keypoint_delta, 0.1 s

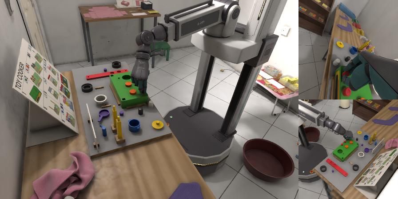R -5 552 790, 0 100 -1, -12 -1 -99, 9, tips 15 35 121, 24 59 122, 6 58 122, -8 28 64, -17 31 56. Base. Camera 1473, 2 61 79, 100 -4 0

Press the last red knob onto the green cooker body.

R500507500500501492502501510t504531484i497482494m499485493r500501498l500500501 B500500500
